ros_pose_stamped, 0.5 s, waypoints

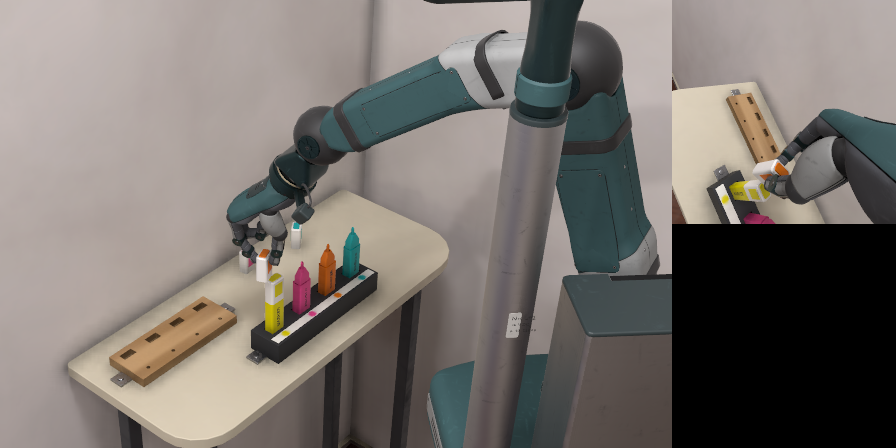R 342 407 184, 7 -17 -98, 40 91 -12, 5, tips 15 32 125, 15 61 126, 7 44 69. Base. Camera -905 455 1083, 82 -10 -56, -10 -99 3
pose: {position: {x: 0.3420, y: 0.4069, z: 0.1839}, orientation: {x: 0.200, y: 0.976, z: -0.074, w: 0.051}}
gripper: {position: 0.0050}
thumb: {thumb_x: 0.0149, thumb_y: 0.0324, thumb_z: 0.1247}
index: {index_x: 0.0155, index_y: 0.0607, index_z: 0.1255}
middle: {middle_x: 0.0067, middle_y: 0.0442, middle_z: 0.0690}
base: {forward: 0.0000, left: 0.0000, turn_left: 0.000}

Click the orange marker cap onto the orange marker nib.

pose: {position: {x: 0.4450, y: 0.3099, z: 0.1776}, orientation: {x: 0.355, y: 0.931, z: -0.075, w: 0.031}}
gripper: {position: 0.0000}
thumb: {thumb_x: 0.0153, thumb_y: 0.0374, thumb_z: 0.1231}
index: {index_x: 0.0163, index_y: 0.0554, index_z: 0.1239}
middle: {middle_x: 0.0067, middle_y: 0.0442, middle_z: 0.0684}
base: {forward: 0.0001, left: 0.0000, turn_left: 0.000}
